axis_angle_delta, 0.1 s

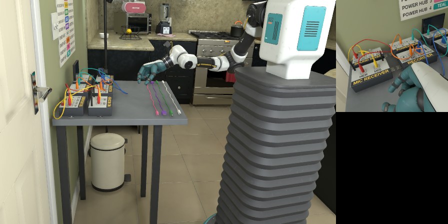R 479 -354 975, 51 51 -69, 71 -71 0, 10, tips 15 29 125, 16 65 125, 6 43 74, -10 40 66, -22 39 59. Base. Camera 805 1002 1338, -30 -89 -34, -95 30 6

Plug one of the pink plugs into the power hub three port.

position: -0.1 -0.1 0.0; rotation: -0.63 0.58 -0.51 0.1; gripper: 1.0; thumb: 0.0 0.0 0.0; index: 0.0 0.0 0.0; middle: 0.0 0.0 0.0; ring: 0.0 0.0 -0.1; little: 0.0 0.0 -0.1
base: -1.2 2.8 0.1
